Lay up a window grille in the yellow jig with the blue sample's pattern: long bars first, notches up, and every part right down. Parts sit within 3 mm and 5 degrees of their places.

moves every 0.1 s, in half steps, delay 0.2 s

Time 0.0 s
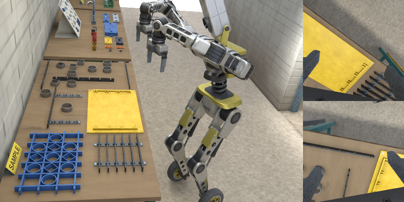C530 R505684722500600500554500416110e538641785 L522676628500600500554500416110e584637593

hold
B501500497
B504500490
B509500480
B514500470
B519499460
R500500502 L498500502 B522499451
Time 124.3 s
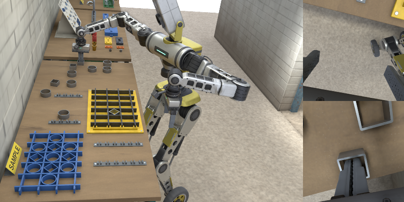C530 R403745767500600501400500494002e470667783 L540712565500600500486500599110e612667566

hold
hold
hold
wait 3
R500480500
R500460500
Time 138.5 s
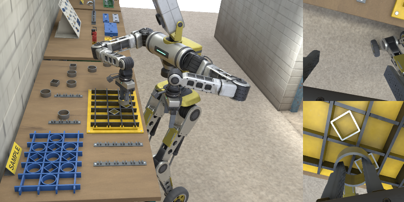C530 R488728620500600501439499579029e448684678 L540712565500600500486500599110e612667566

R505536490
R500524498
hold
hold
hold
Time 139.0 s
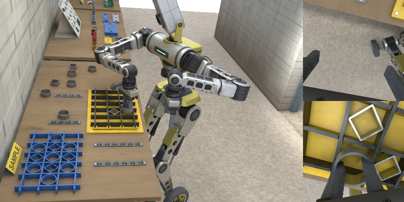C530 R491735616500600500439500579029e450687675 L540712565500600500486500599110e612667566

hold
R500504502
R500510504
R500514502
R500514500
R500518500
R500520500
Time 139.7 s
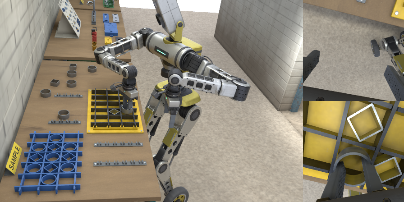C530 R491737616500600500439500579029e450688676 L540712565500600500486500599110e612667566

R500522500
R500522500
R500518500
R500512500
hold
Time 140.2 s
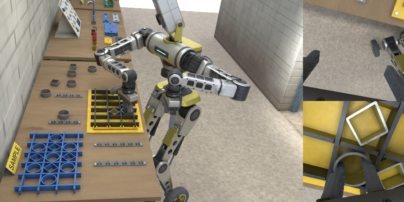C530 R491743616500600500439500579029e451691676 L540712565500600500486500599110e612667566

hold
hold
R500500500500498500490
R500500500500498500490
R500500500500500500494
hold
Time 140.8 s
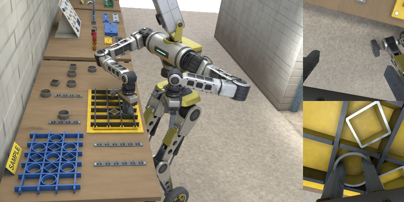C530 R491744616500600500438500578019e451691676 L540712565500600500486500599110e612667566

hold
hold
R500490500
R500472500
R500450504
R497434508
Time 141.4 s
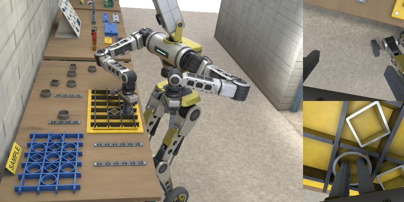C530 R491741616500600500438500579013e450690676 L540712565500600500486500599110e612667566

R485436527500500500497
R471452551
R458474576
R451490592
R448498597
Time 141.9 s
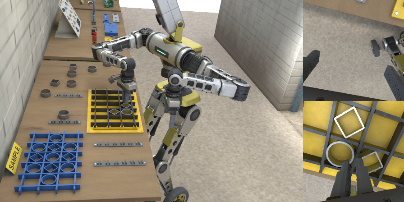C530 R485728627500600499438500579010e443684685 L540712565500600500486500599110e612667566

R446500599
R444502601
R446502601
R446502601
R446500601e505482631
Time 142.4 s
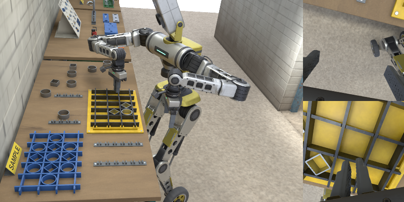C530 R471727653500600499438501579010e435684715 L540712565500600500486500599110e612667566

R446500601e517476634
R446500599
R446502601
R449500604
R455500606
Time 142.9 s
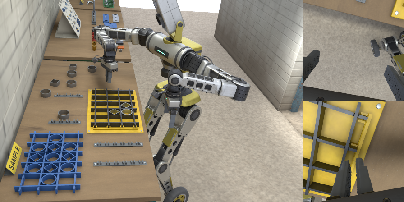C530 R457728680500600499438501579010e441679751 L540712565500600500486500599110e612667566

R461500607
R467500609
R473500612
R481500613
R487500613
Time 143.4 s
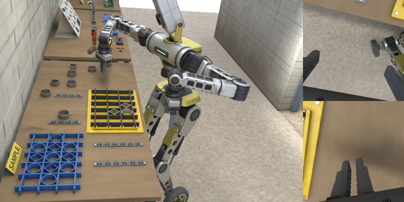C530 R447728709500600499438501579010e464668779 L540712565500600500486500599110e612667566

R493500614e612466549
R499500614
R503500615
R505500615
R505500615
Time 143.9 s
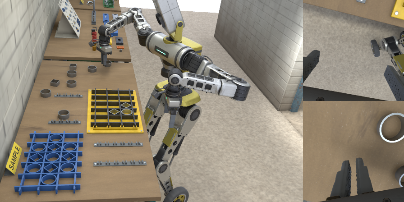C530 R446728739500600499438501579010e494658791 L540712565500600500486500599110e612666566

R507500613e580494504
R505500607
R505500593
R501506566
R500516536
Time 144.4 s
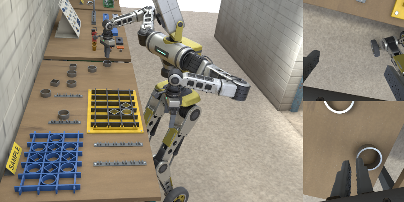C530 R447728768500600499438500579010e513656792 L540712565500600500486500599110e612667566

R501516514
hold
R500502500
hold
hold
R500518500500502500500
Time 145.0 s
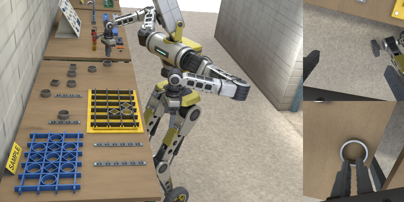C530 R447730773500600500438500579010e514656792 L540712565500600500486500599110e612666566

R498538500
R498556500
R498562500e480518504
R500552500e485520505
R500536500e490510503
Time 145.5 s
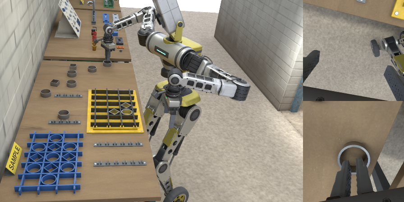C530 R447741773500600500439500579010e511658792 L540712565500600500486500599110e612666566

R500518500
R500506500500500500521
hold
hold
hold
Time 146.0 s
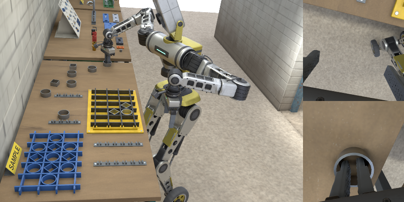C530 R447746773500600500439500579029e509659793 L540712565500600500486500599110e612666566

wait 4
R500482500
R500464500
R500448498
R501440494e517488496
R500438476e512492497
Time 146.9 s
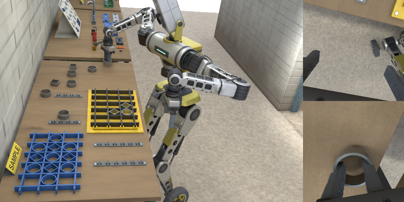C530 R447739773500600500439500579029e511657792 L540712565500600500486500599110e612666566

R499444452e496492498
R495464425e478496502
R495484407e456504502
R494496397e436508500
R495500393e424512496
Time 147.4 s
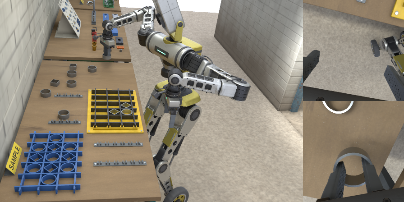C530 R447728758500600500439500579029e508656792 L540712565500600500486500599110e612666566

R495500391e411516489
R497500391e405524485
R497498391
R497498391500500500500
R499500389
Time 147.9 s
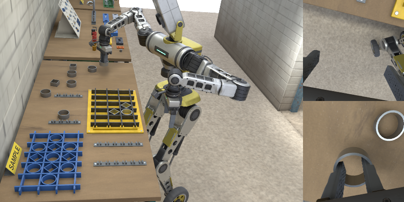C530 R445728729500600500439500579028e484661789 L540712565500600500486500599110e612666566

R505500390
R515500393
R523498394
R532498397
R540498397
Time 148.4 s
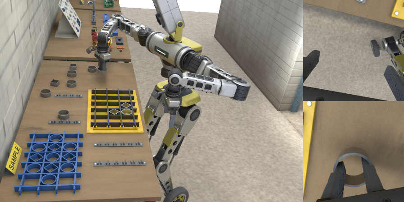C530 R448728700500600500439500579028e456672772 L540712565500600500486500599110e612666566

R550500402e432532397
R557500407e443526388
R565500414e453522383
R573500417
R574498421
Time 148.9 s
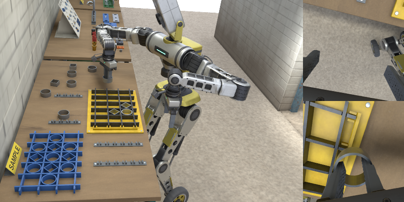C530 R461728675500600500439500579028e438681743 L540712565500600500486500599110e612666566

R576498421
R574500423
R572502427e508498382
R556510443e509484412
R540522462e510492443
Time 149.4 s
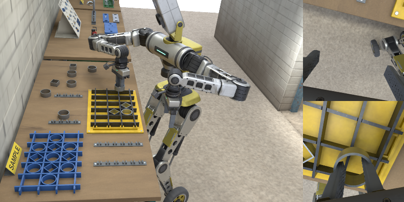C530 R481728654500600501439500579028e436685709 L540712565500600500486500599110e612666566

R520532480
R507534493
R500522500
hold
R500500500
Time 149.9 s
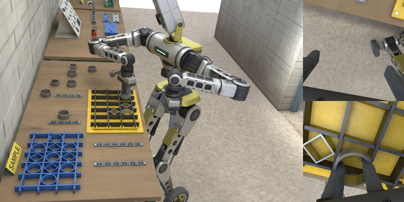C530 R486735649500600500439500579028e437686702 L540712565500600500486500599110e612667566

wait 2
R500504500498498500500
R500510500498498502500
R500514502
R500514500
R500516500
